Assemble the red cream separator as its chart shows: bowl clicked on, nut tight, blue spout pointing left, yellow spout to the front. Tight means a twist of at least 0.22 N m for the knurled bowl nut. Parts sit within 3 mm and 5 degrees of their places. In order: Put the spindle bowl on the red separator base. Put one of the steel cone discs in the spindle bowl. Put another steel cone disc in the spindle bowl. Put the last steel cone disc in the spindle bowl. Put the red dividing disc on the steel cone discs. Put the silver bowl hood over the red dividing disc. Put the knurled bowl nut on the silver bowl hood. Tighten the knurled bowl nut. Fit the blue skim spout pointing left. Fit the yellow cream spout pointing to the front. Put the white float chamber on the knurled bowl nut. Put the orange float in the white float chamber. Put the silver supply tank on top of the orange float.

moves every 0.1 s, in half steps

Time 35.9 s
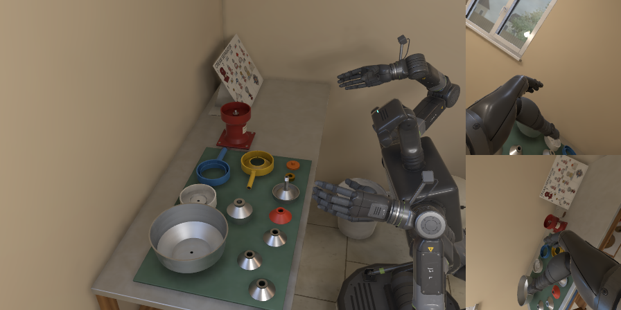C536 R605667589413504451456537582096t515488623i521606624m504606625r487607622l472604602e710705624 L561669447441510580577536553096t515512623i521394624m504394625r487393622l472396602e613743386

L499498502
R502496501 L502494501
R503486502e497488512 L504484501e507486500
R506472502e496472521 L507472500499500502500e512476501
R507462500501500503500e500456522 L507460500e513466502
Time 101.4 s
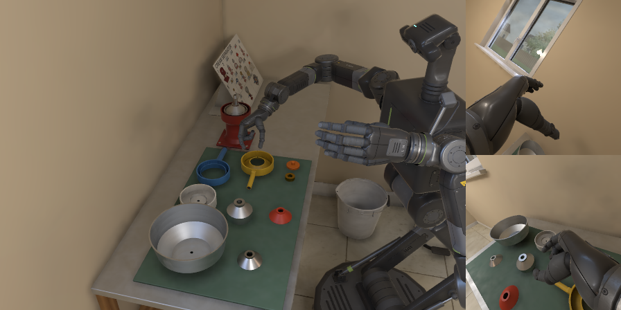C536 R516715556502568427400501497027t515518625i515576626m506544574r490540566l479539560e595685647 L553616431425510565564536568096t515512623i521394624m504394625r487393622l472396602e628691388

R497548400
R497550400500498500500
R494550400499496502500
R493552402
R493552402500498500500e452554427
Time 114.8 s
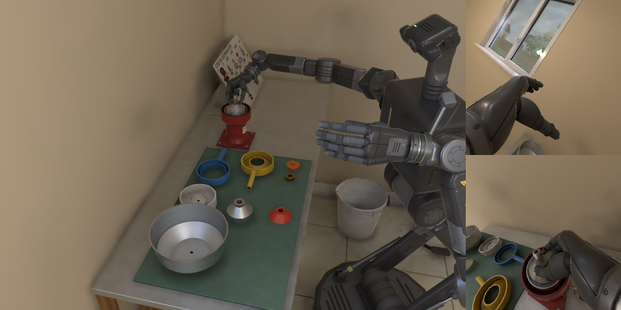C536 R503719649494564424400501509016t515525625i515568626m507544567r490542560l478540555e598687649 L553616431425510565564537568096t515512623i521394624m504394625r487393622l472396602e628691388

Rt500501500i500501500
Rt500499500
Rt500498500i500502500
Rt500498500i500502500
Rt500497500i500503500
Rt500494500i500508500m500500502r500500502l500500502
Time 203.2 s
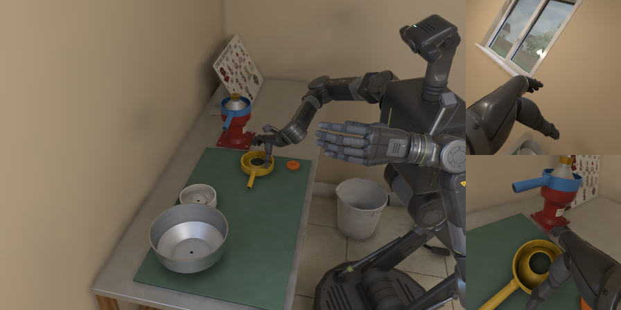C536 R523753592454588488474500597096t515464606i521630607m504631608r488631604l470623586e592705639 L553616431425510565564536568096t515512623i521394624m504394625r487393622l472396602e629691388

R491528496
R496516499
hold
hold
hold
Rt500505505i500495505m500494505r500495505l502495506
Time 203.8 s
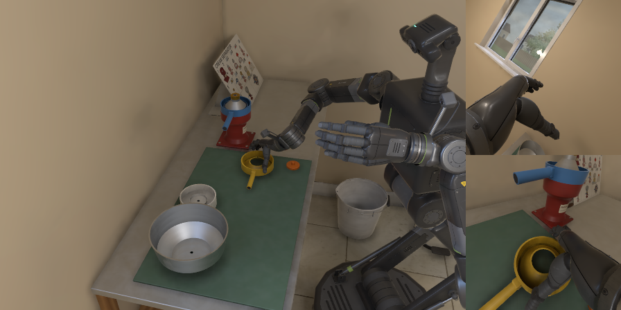C536 R522757591454588488474500597096t515464606i521630607m504631608r488631604l470623586e592707638 L553616431425510565564537568096t515512623i521394624m504394625r487393622l472396602e629691388

hold
Rl501495506
Rt500503503i500495504m500495504r500495504l500495505
Ri500495504m500495504r500495504l500495505
Rt500503502i500495504m500495504r500495504
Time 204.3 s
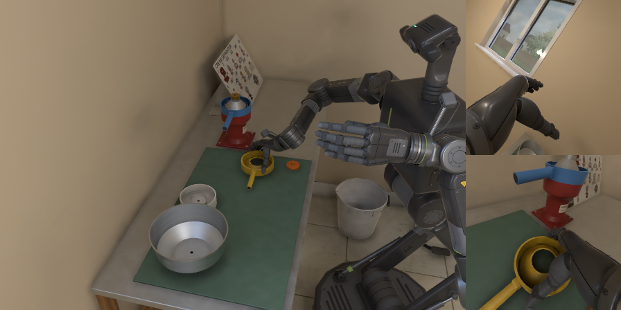C536 R522757591454588488474500597096t515470613i521621614m504622616r488622612l472613596e592707638 L553616431425510565564536568096t515512623i521394624m504394625r487393622l472396602e629691388

Rt500503502i500495504m500495504r500495504l500495504
Rt500504502i500494504m500495504r500495504l500495503
Ri500494504m500494504r500495504l500496503
Ri500497501m500498500r500494504l501500500
Rt500509504i500494502m500497499l500501499
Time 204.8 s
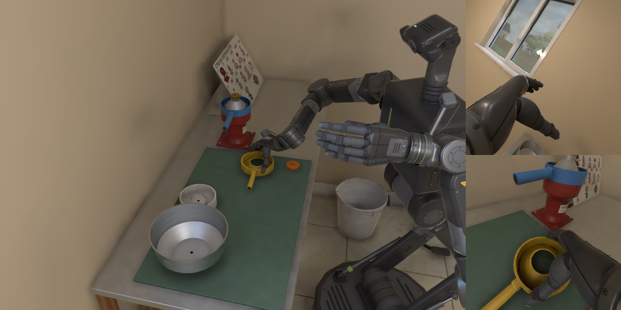C536 R522757591454588488474500597096t515474614i521617617m504618619r488615618l472609599e592707638 L553616431425510565564537568096t515512623i521394624m504394625r487393622l472396602e629691388

Rt500516507i500490503m500495500
R500500500t500518507i499488504m500493501r500495502
Rt499518506i499484506m500489503r500494502l500500501
Rt498518506m500489504r500493502l500498502
hold
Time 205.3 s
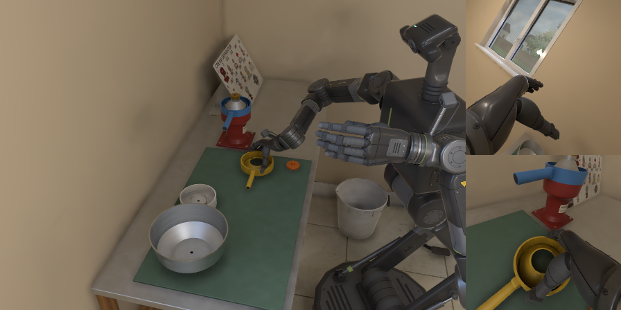C536 R522757591454588488474499597096t517477617i521617617m504618619r487614618l472608600e592707638 L553616431425510565564536568096t515512623i521394624m504394625r487393622l472396602e629691388

Rt496517505
R500498500498498499500
R500484500498496499500
R499466502498494499500
R496442507500486500500t496516505i500484506r501494502e504460522
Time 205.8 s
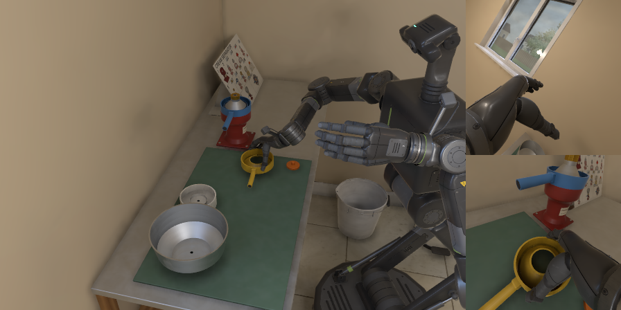C536 R522753591455588486471500596096t516477617i521617617m504618619r487614618l472607600e592705639 L553616431425510565564536568096t515512623i521394624m504394625r487393622l472396602e629691388

R495426511500478500500
R493414517500470500500
R493412522500464500500
R490412527500462500500
R488418528500462500500
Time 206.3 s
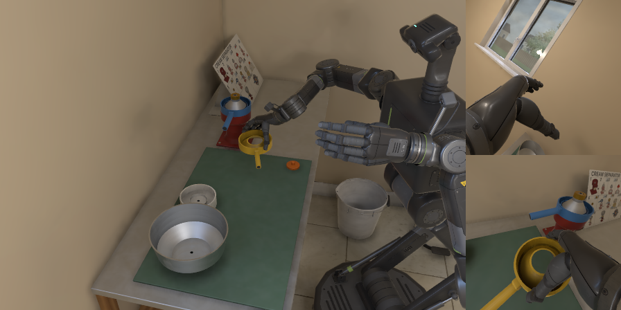C536 R520732596461589475445500583096t515477617i521617618m504617619r488614618l472607600e599690648 L553616431425510565564537568096t515512623i521394624m504394625r487393622l472396602e629691388

R486424529497462501500
R486426532497460501500t497515505r502493502
R484430535500462500500
R485432538500462500500
R482436538500462500500
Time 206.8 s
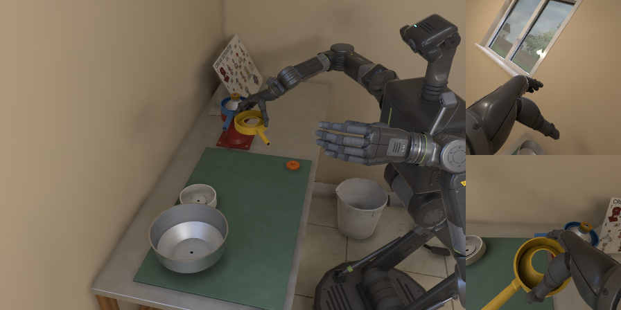C536 R517714604473588462419501559096t515476617i522616618m504617620r488614618l472607600e612676655 L554616431425510565564537568096t515512623i521394624m504394625r487393622l472396602e629691388

R481438543500462500500
R480442544499462502500
R481444547500460500500t498515504i498485505r501494502
R479448551500460500500
R477452557500462500500
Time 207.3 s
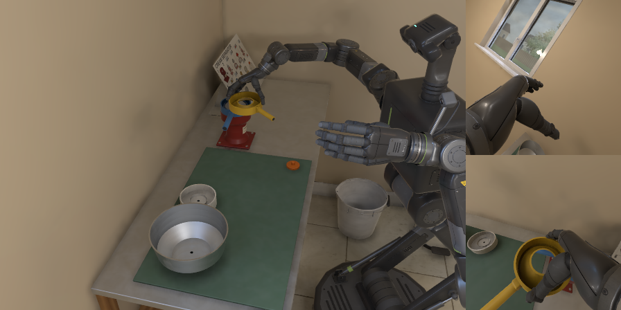C536 R512700616488588455404501528096t515477617i521617618m504617620r488614618l472607600e615672656 L554616431425510565564537568096t515512623i521394624m504394625r487393622l472396602e629691388

R476458561499462502500
R476466566502462501500t497513504r501492503
R474482572502462501500
R475498577502462501500
R477518578500462500500e429520470
